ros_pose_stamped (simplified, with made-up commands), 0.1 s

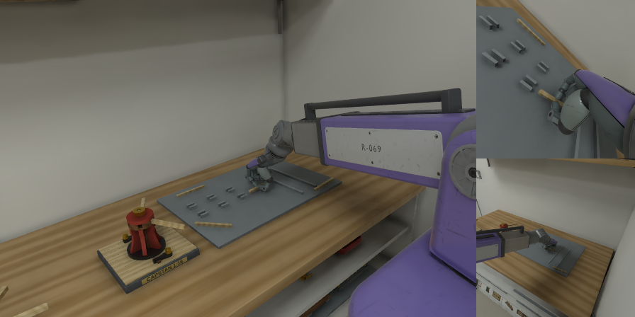R 708 -156 10, 0 0 -100, 100 5 0, 0, tips 17 38 104, 20 57 103, 7 32 74, -8 29 68, -17 30 58. Base. Camera -27 439 498, 76 -54 -37, -60 -79 -7
pose: {position: {x: 0.7084, y: -0.1560, z: 0.0100}, orientation: {x: 0.689, y: 0.725, z: 0.002, w: 0.000}}
gripper: {position: 0.0000}
thumb: {thumb_x: 0.0173, thumb_y: 0.0380, thumb_z: 0.1035}
index: {index_x: 0.0196, index_y: 0.0566, index_z: 0.1028}
middle: {middle_x: 0.0072, middle_y: 0.0316, middle_z: 0.0744}
ring: {ring_x: -0.0082, ring_y: 0.0286, ring_z: 0.0679}
little: {little_x: -0.0166, little_y: 0.0303, little_z: 0.0583}
base: {forward: 0.0000, left: 0.0000, turn_left: 0.000}

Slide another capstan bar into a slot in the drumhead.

pose: {position: {x: 0.7084, y: -0.1567, z: 0.0258}, orientation: {x: 0.689, y: 0.725, z: 0.002, w: 0.000}}
gripper: {position: 0.0004}
thumb: {thumb_x: 0.0181, thumb_y: 0.0415, thumb_z: 0.1014}
index: {index_x: 0.0200, index_y: 0.0533, index_z: 0.1015}
middle: {middle_x: 0.0070, middle_y: 0.0312, middle_z: 0.0729}
ring: {ring_x: -0.0083, ring_y: 0.0289, ring_z: 0.0648}
little: {little_x: -0.0165, little_y: 0.0312, little_z: 0.0573}
base: {forward: 0.0001, left: -0.0001, turn_left: 0.000}
